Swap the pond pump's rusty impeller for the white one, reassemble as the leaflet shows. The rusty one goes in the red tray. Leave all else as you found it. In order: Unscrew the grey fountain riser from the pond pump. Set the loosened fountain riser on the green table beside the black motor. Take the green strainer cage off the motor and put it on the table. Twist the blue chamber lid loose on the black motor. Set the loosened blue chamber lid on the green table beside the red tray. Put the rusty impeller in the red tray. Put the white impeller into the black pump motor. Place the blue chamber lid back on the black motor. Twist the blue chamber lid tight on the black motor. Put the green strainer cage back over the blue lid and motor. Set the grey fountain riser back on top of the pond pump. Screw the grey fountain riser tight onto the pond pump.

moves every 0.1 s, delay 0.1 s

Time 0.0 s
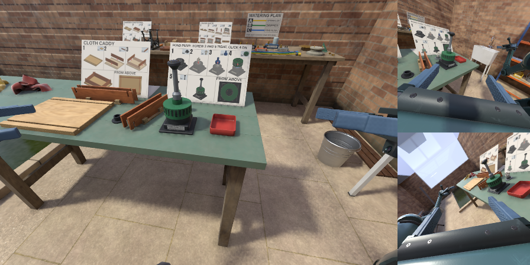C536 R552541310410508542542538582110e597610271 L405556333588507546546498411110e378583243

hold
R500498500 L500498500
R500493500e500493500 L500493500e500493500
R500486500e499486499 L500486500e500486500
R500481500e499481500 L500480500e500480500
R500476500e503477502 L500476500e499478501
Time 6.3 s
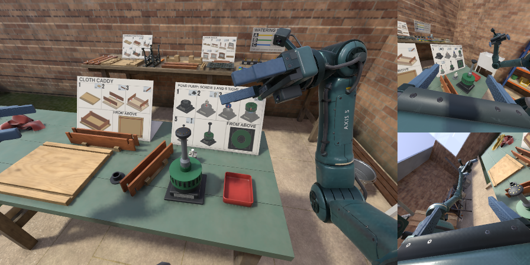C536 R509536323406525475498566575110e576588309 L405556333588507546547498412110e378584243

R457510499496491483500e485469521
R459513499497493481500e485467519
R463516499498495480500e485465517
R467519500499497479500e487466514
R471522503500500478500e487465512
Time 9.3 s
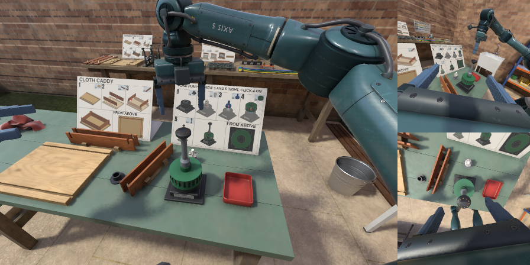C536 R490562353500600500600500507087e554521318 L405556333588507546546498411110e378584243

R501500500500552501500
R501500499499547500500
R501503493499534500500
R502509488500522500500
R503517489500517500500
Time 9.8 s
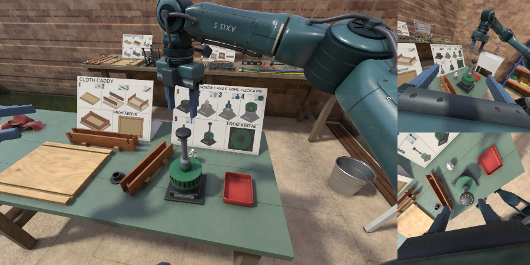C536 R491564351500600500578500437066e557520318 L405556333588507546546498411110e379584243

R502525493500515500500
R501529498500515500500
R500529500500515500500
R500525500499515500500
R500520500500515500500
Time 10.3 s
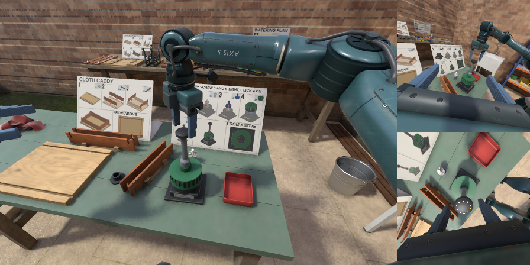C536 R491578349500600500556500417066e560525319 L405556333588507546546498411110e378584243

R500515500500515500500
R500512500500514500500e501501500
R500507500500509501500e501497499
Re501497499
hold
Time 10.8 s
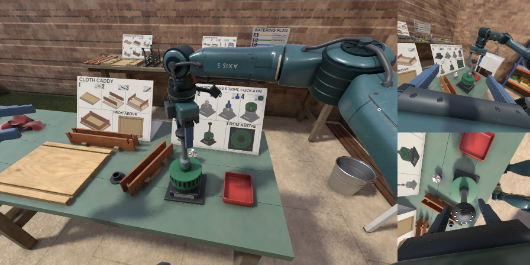C536 R491583349500600500539500408066e561526319 L405556333588507546546498411110e378584243

hold
R498499499500500499500
R497499499500500499465
hold
hold
hold
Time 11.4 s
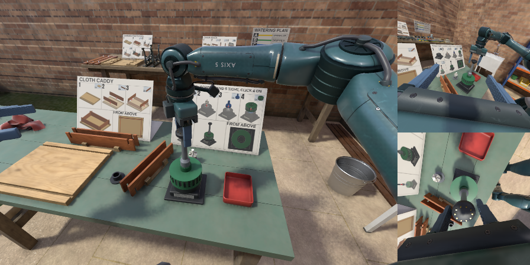C536 R491583348500600500539500408049e560525319 L405556333588507546546498411110e379584243

hold
hold
R500500500499497500500
R500500500499481500500
R500500499500462500500
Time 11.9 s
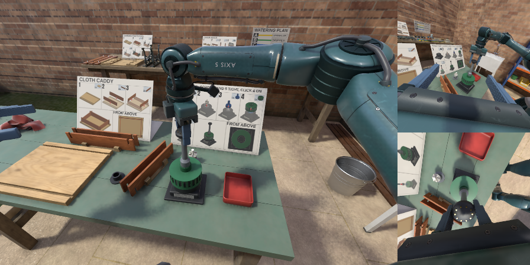C536 R491583349500600500544500410044e559526320 L405556333588507546546498411110e378584243

R500500499500451500500
R500500500500446500500
R500500500500445500500
R500500500500445500500
R500500500500445500500
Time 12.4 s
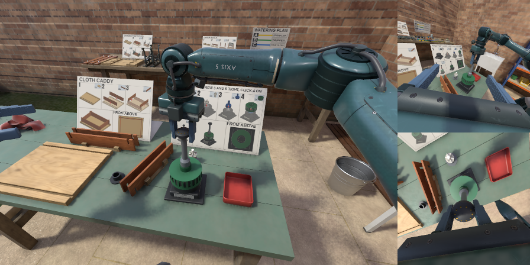C536 R491583348500600500599500484044e560530321 L405556333588507546546498411110e378584243

R500500500500445500500
R500500500500445500500
R500500500500445500500
R500500500500445500500
R500500500500445500500
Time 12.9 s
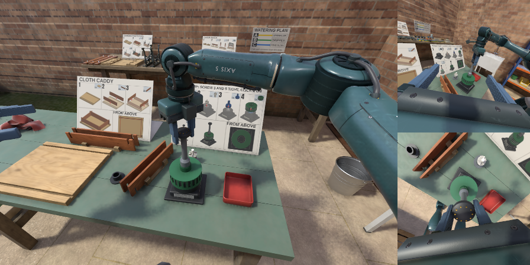C536 R491583348500600500564500577044e560533321 L405556333588507546546498411110e378584243

R500501500500445500500
R500501500500445500500
R500501500500445500500
R500501500500445500500
R500501500500445500500
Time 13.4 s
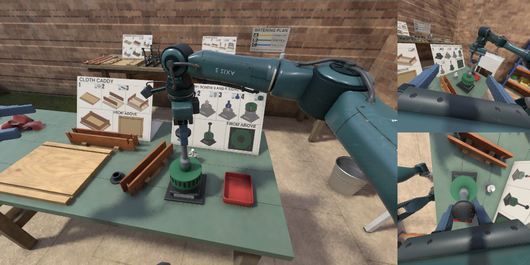C536 R491583349501600500465501594044e560535322 L405556333588507546546498411110e378584243

R500501500500445500500
R500501500500445500500
R500501499500445500500
R500501499500445500500
R500501500499445500500e500500500
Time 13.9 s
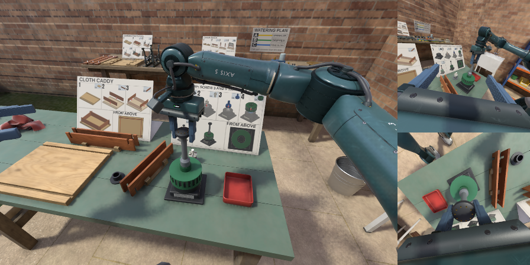C536 R491583348501600500401501517044e560537322 L405556333588507546546498411110e378584243

R500501500499445500500
R500501499500445500500
R500501499500449500500
R500501500499455500500
R500501499499472500500
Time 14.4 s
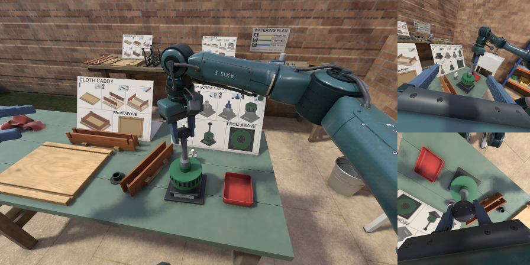C536 R491583349501600500432500426044e560538322 L405556333588507546547498411110e379584243

hold
hold
hold
R500501499499500500515
R500501499499500500512
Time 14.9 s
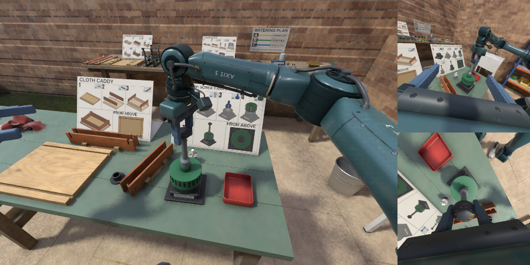C536 R491583349501600500445500416044e560538322 L405556333588507546546498411110e379584243

hold
hold
R500500500500512500500
R500500500500531500500
R500500500500545500500
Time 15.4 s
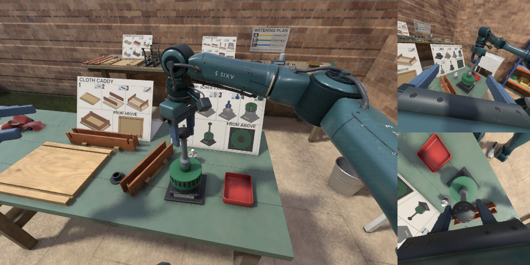C536 R491583348501600499434500425056e560538322 L405556333588507546546498411110e379584243

R500500501500552500500
R500500501500554500500
R500500500500555500500
R500500500500555500500
R500500500500555500500e500493499
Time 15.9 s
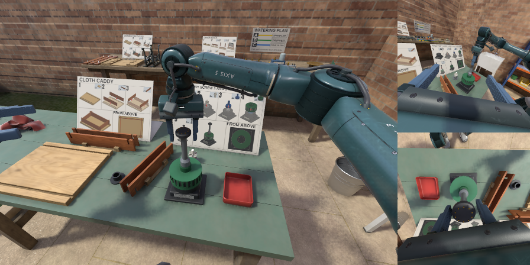C536 R491583348500600499401500514056e560537322 L405556333588507546546498411110e379584243

R500499500500555500500
R500499500500555500500
R500500500500555500500
R500500500500555500500
R500500500500555500500
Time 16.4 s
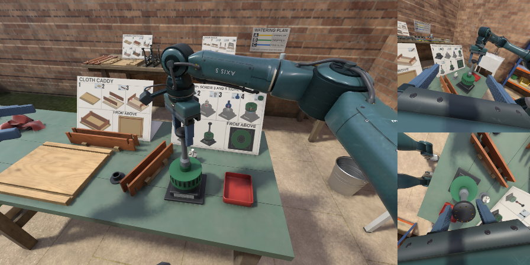C536 R491583348500600500462500593056e560534322 L405556333588507546546498411110e378583243

R500500500500555500500
R500500500500555500500
R500500500500555500500
R500500500500554500500
R500500500500555500500e498492499
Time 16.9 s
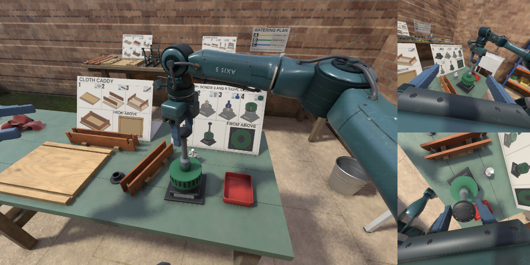C536 R491583348500600500561500579056e560533321 L405556333588507546546498411110e378583243

R500500500500555500500
R500500500500554500500
R500500500500555500500
R500499500500555500500
R499500500500555500500
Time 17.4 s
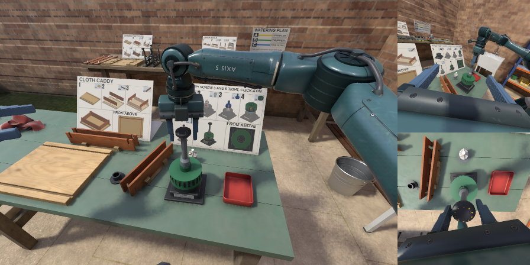C536 R491583348500600500599500487056e560529320 L405556333588507546546498411110e378584243

R500500500500555500500
R500500500500555500500
R500500500500555500500
R500500500499553500500e498492498
R500500500499551500500
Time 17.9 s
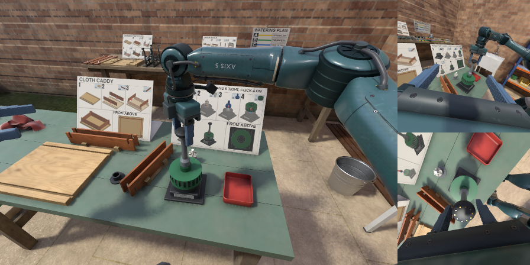C536 R491583348500600500539500408056e559526320 L405556333588507546546498411110e378583243

R500499500500538500500
R500500500500518500500
hold
hold
R500500500500500500475
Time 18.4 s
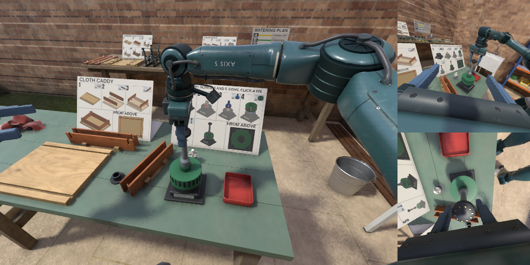C536 R491583348500600499494499400056e559525319 L405556333588507546546498411110e379584243

hold
hold
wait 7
R500500499
hold
hold
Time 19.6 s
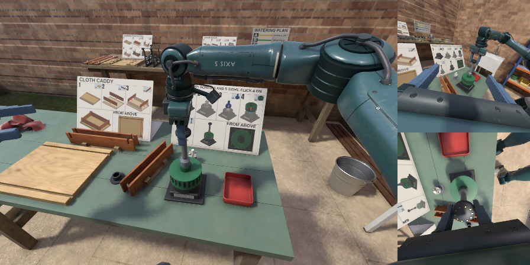C536 R491583348500600499494499400044e559525319 L405556333588507546546498411110e379584243

R500500499500479500500
R500500499500458500500
R500500499500449500500
R500500499500446500500
R500500499500444500500
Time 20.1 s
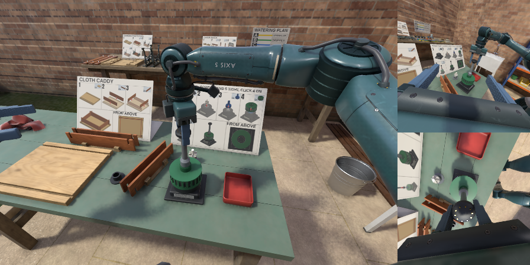C536 R491583348501600499552499415044e560527320 L405556333588507546546498411110e379584243

R500500499500445500500
R500500499500445500500
R500500500500445500500
R500500500500445500500
R500500499500445501500
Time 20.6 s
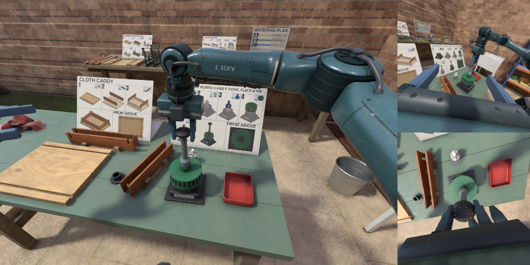C536 R491583348501600500600499503044e560531321 L405556333588507546546498411110e378584243

R500500499500445501500
R499500499499445500500
R499500499499445500500
R500500499499445501500
R500500499499445501500e502501500
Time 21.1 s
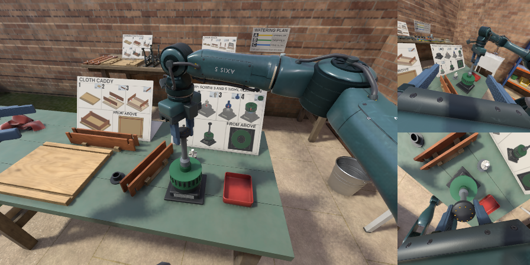C536 R491583348501600500548499588044e560534321 L405556333588507546546498411110e378584243

R499500499499445500500
R499500499499445500500
R500500499499445500500
R500501499499445500500
R500501499499445500500
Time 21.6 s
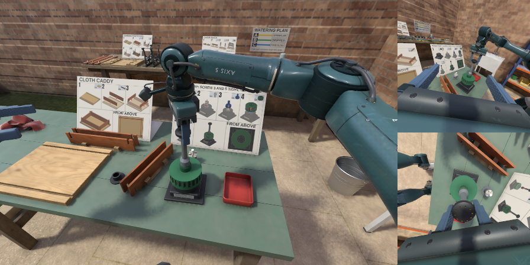C536 R491583348500600500448500585044e560535322 L405556333588507546546498411110e378584243

R500501499499445500500
R500501498499445500500
R500501498499445500500
R500501498499445499500
R500501498499445499500
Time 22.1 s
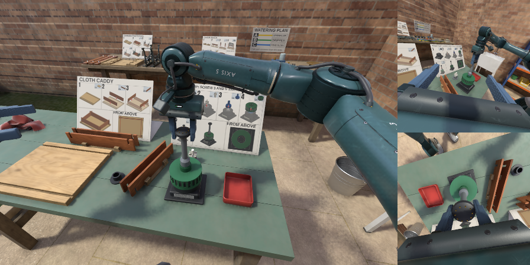C536 R491582348500600500400500498044e560537322 L405556333588507546546498411110e378584243

R500501499499445500500
R500501499500447500500
R500501498500453500500
R500501499500472499500
R500501499500490499500
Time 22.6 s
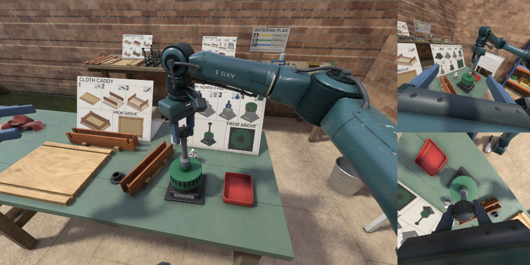C536 R491582348500600500442500418044e560538322 L405556333588507546546498411110e379584243

hold
hold
R501501499500501500515
R501501499500501500512
hold
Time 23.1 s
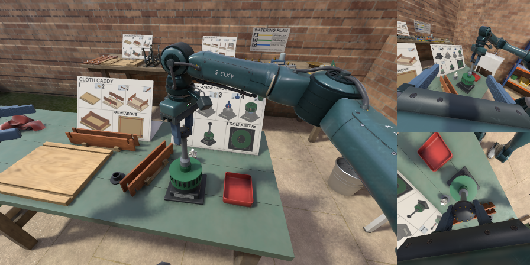C536 R491583348500600500445500416051e560539322 L405556333588507546546498411110e379584243

hold
R500500500500503500500
R500500500500520500500
R500500500500540500500
R500500500500550500500e498494500
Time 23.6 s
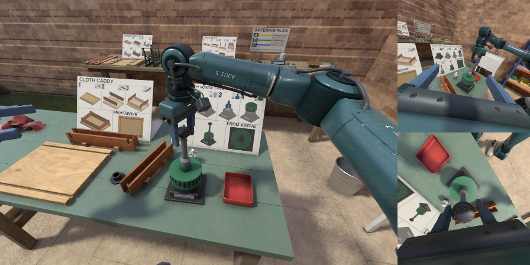C536 R491583348500600500429500430056e560538322 L405556333588507546546498411110e378584243

R500500500500553500500
R500499500500555500500
R500500500500555500500
R500500500500555500500
R500500500500555500500
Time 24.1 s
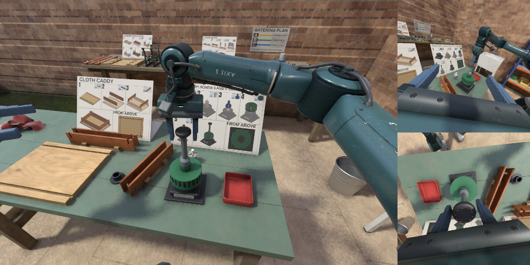C536 R491583348501600500403501524056e560536322 L405556333588507546546498411110e378584243

R500500500500555500500
R500500500500555500500
R500500500500555500500
R500500500500555500500e500494499
R500500500500555500500
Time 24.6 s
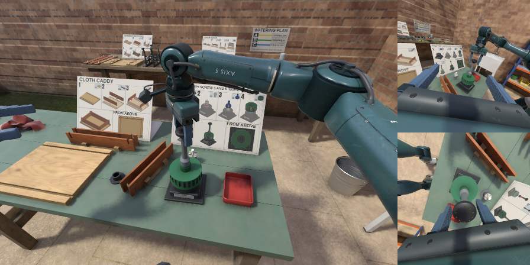C536 R491583348501600500472501596056e560534322 L405556333588507546546498411110e378584243

R500499500500555500500
R499500500500555500500
R499500500500555500500
R500500500500554500500
R501500500500555500500
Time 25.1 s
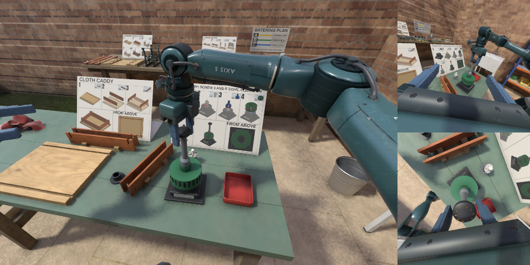C536 R490583348501600499569500572056e560532321 L405556333588507546546498411110e379584243

R500500500500555500500e501492498
R500500500500555500500
R500500500500555500500
R500500500500555500500
R500500500500555500500
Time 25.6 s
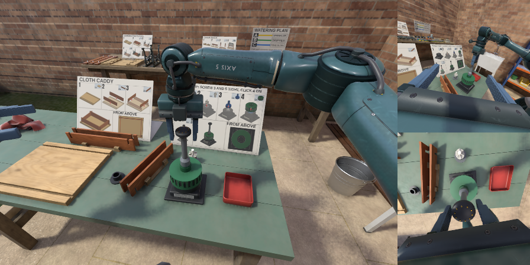C536 R491583348500600499597500476056e560529320 L405556333588507546546498411110e378584243

R500500500500555499500
R500499500500555499500
R499499500500554500500
R500500500500552500500
R500500500500546500500
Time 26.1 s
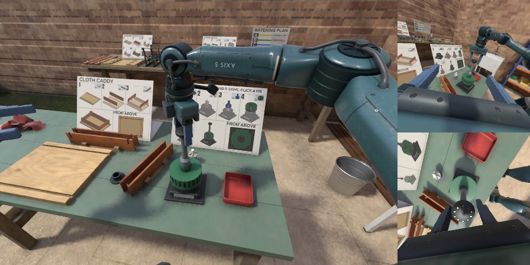C536 R491583348501600500529499404056e559526320 L405556333588507546546498411110e378584243

R500500500500528500500
R500500500500510500500
hold
R500500500500500500475
hold
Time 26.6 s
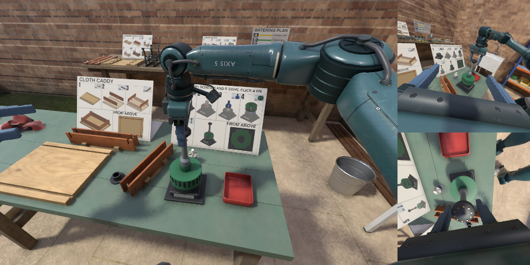C536 R491582348501600500494500400056e559525319 L405556333588507546546498411110e378584243

hold
hold
hold
hold
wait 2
R500500499500479500500
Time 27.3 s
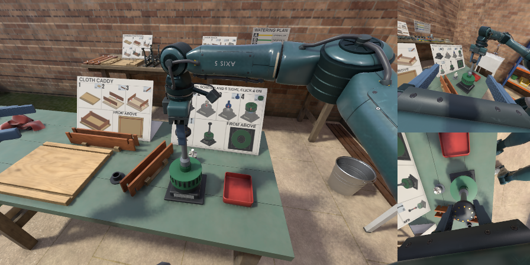C536 R491582348501600500494500400044e559525319 L405556333588507546546498411110e378584243

R500500499500458500500
R500500499500449500500
R500500499500445500500
R500500499499444500500
R500500499499445500500e500504501
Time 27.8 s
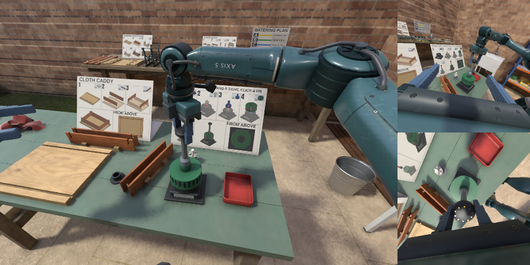C536 R491582348501600500576499435044e560528320 L405556333588507546546498411110e378584243

R500500499500445500500
R500501499500445500500
R500501500500445500500
R500501500500445500500
R500501500500445500500
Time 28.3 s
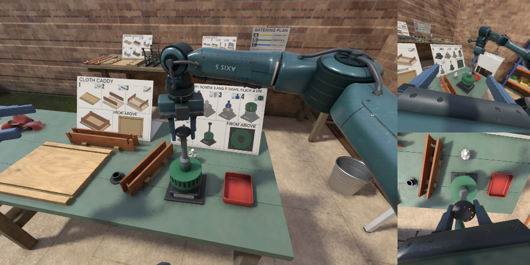C536 R491582348500600500594500533044e560531321 L405556333588507546546498411110e378584243

R500501499500445500500
R500501499500445500500
R500501499500445500500
R500501499500445500500
R499501499500445500500
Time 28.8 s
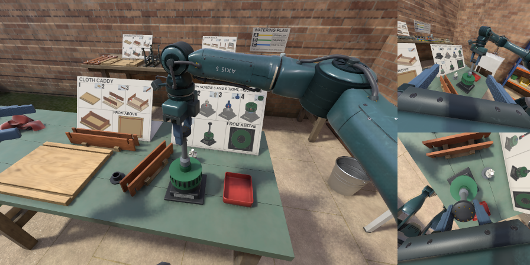C536 R491582348500600500529500596044e560533321 L405556333588507546546498411110e378584243

R499501499500445500500
R500501499500445500500
R500501499500444500500
R500501499500445500500
R500501499500445500500
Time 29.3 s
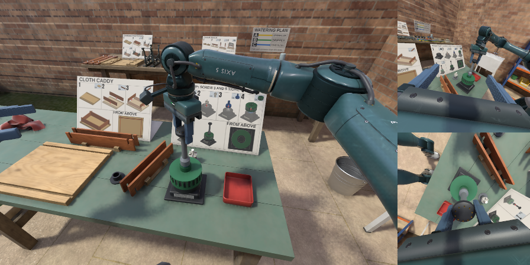C536 R491582348500600500424500565044e560536322 L405556333588507546546498411110e379584243

R499501499500445500500
R500501499500445500500e500500500
R500501498500445500500
R500501498500445500500
R500501498499445500500
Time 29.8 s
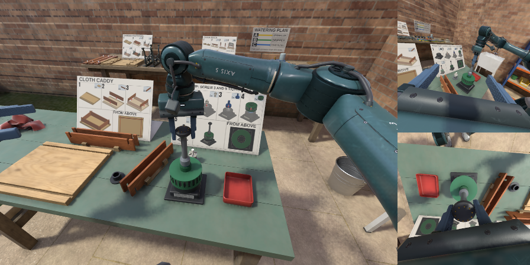C536 R491582348500600500405500467044e560537322 L405556333588507546546498411110e379583243

R500501498499447500500
R500501499500453500500
R500501499500471500500
hold
hold
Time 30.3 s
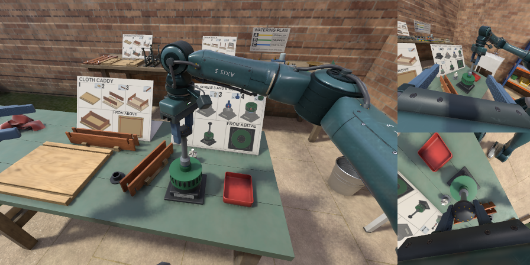C536 R491582348500600500446500416044e560538322 L405556333588507546546498411110e378583243

R500501499499500500500
hold
hold
R500501499500500500514
R500501499500500500512
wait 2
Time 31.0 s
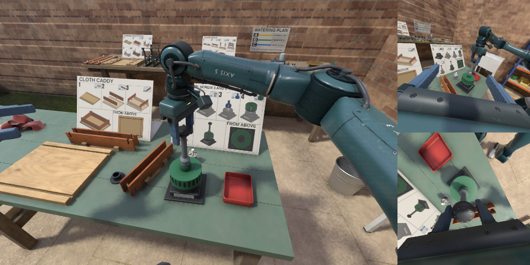C536 R490582348501600500446500416056e560538322 L405556333588507546546498411110e378583243

R501500500499504500500
R501500500499521500500
R500500500500539500500
R500500500501549500500
R500500500500553500500
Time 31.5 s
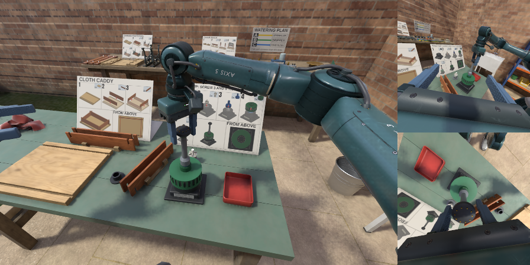C536 R491582348500600500412500452056e560537322 L405556333588507546546498411110e378583243

R500500500500555500500
R499500500500555500500e500493499
R499500500500555500500
R500499500500555500500
R500500500500555500500
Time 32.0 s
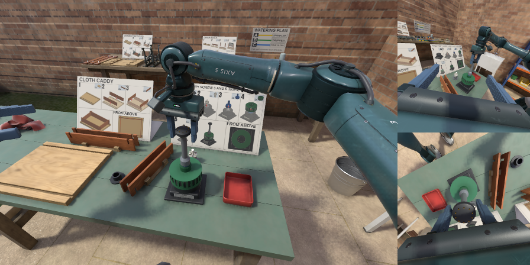C536 R491582348500600500415501552056e560535322 L405556333588507546546498411110e378584243

R500500500500555500500
R500500500500555500500
R500500500500555500500
R500500500500555500500
R500500500500555500500
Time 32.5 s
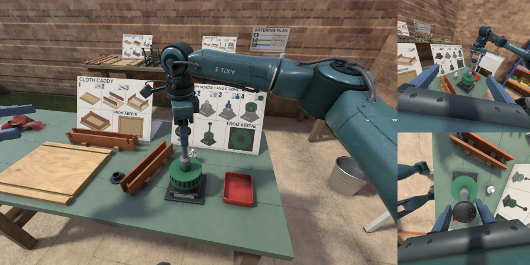C536 R490582348500600499502501600056e560534321 L405556333588507546546498411110e378584243

R500500500500555500500
R500500500500555500500
R500500500500555500500
R500500500500554500500e501492498
R500500500500555500500
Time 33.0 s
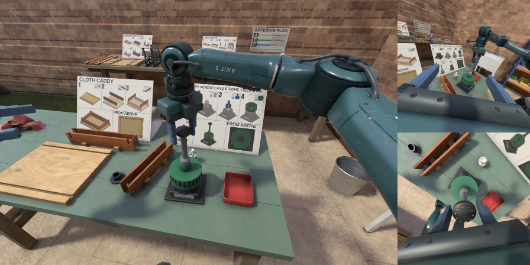C536 R491582348500600499588500548056e560531321 L405556333588507546546498411110e378584243

R500499500500555500500
R500500500500555500500
R500500500500555500500
R500500500500555500500
R500500500500555500500
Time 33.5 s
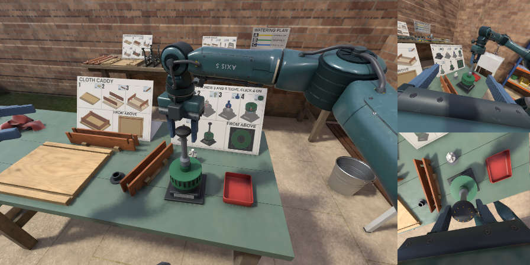C536 R491582348500600500585500448056e560528320 L405556333588507546546498411110e378584243

R500500500500554500500
R500500500500554500500
R500500500499552500500
R500500500499546500500e498492498
R500499500500528500500
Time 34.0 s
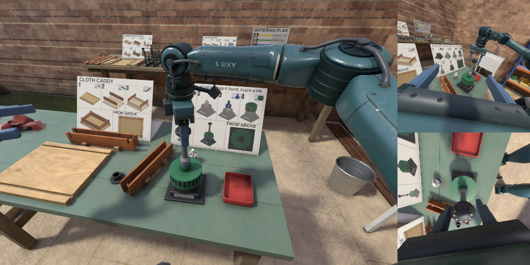C536 R491582348500600499505499400056e559525319 L405556333588507546546498411110e378584243

hold
hold
R500500501500500500475
hold
hold
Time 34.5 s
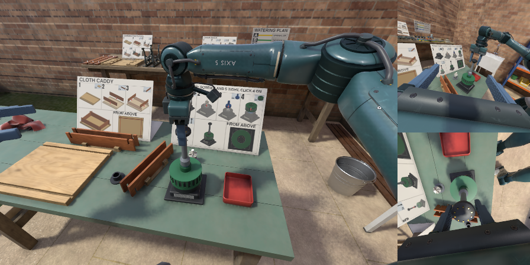C536 R491582348500600500496500400045e559525319 L405556333588507546546498411110e379584243

hold
hold
hold
R500501499500482500500
R500501499500464500500
R500501499500453500500
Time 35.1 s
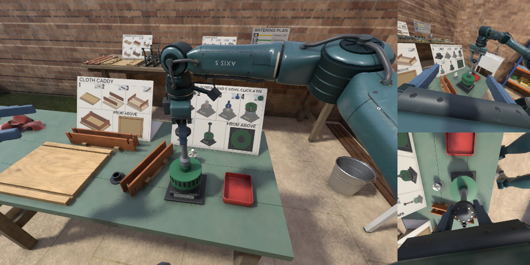C536 R491582348500600500515500401044e559525319 L405556333588507546546498411110e379584243

R500500499500448500500
R500500499500446500500
R500500499500445500500
R500499499500444500500
R500499499500445500500
